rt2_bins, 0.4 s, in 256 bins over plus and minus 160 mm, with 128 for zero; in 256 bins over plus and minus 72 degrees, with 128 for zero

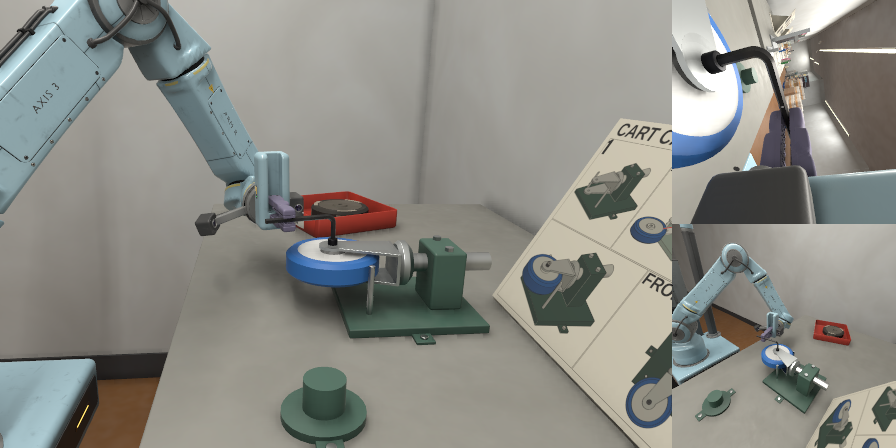R 446 155 125, 23 -97 0, -2 0 100, 6. Base. Camera 405 -492 305, 15 95 -27, 99 -15 4

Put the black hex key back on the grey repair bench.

0 128 128 135 128 130 128 255 128 128 128
